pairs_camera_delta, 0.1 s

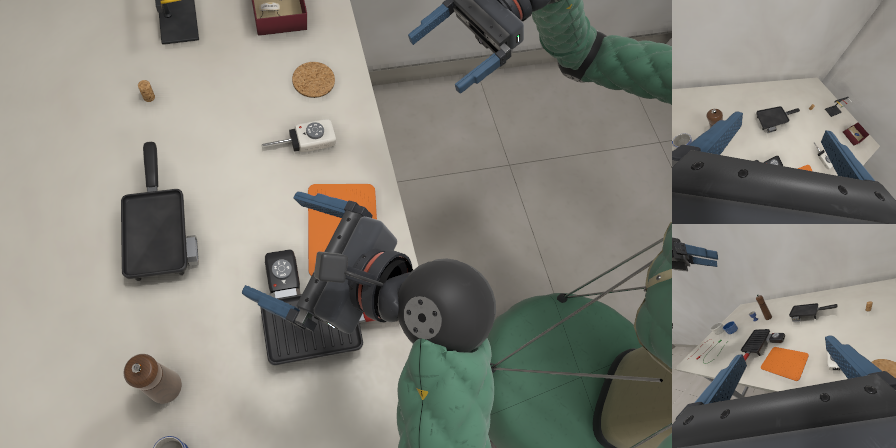R 161 -258 921, -79 61 7, -54 -74 39, 110. L -61 26 656, -77 -24 59, 45 -86 24, 110. Camera 1017, 4 -40 -92

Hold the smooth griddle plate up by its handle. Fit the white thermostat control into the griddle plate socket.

R: position x=-35 y=+31 z=+14 rotation rx=+2.1 ry=+4.6 rz=-7.4 | L: position x=-32 y=-14 z=+19 rotation rx=-1.4 ry=+4.1 rz=-8.4
